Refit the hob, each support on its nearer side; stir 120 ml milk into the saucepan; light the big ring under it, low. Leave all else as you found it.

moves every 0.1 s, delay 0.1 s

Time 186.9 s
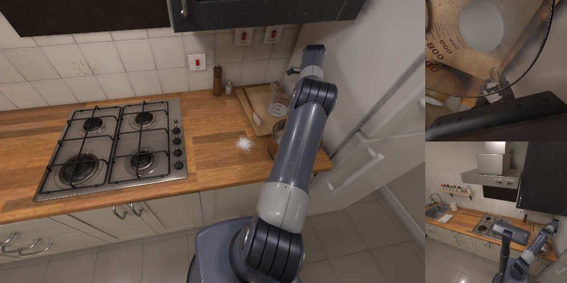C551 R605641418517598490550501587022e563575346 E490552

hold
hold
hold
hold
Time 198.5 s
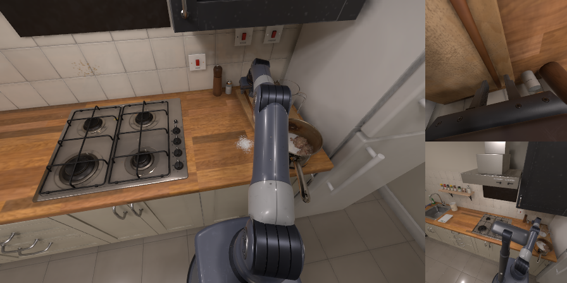C551 R546658464491588546401499483036e542585356 E490552

hold
hold
R500499499500500500464
hold
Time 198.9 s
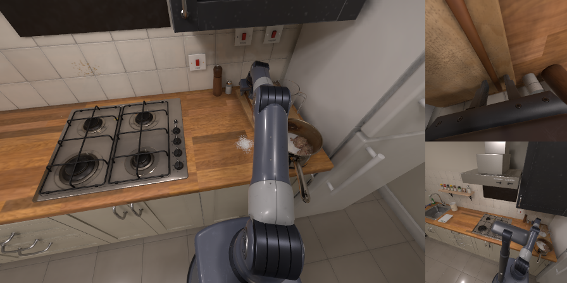C551 R546659464491588546401499483036e542586356 E490552

hold
hold
hold
hold
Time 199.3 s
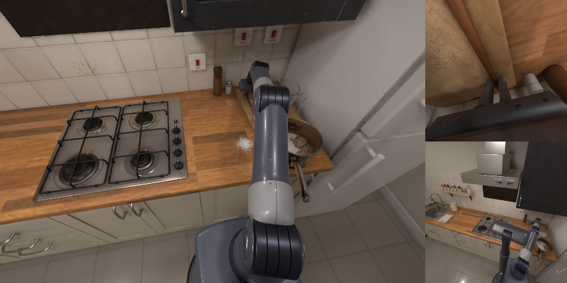C551 R546659464491588546401499483011e542586356 E490552

hold
hold
hold
hold
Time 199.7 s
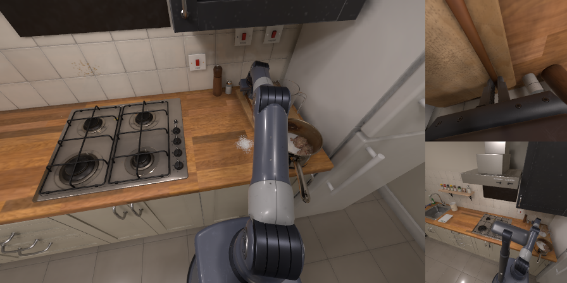C551 R546659464491588546401499483010e542586356 E490552

hold
hold
hold
hold
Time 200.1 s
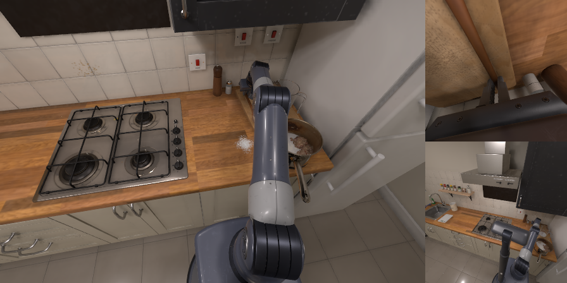C551 R546659464491588546401499483010e542586356 E490552

hold
hold
hold
hold
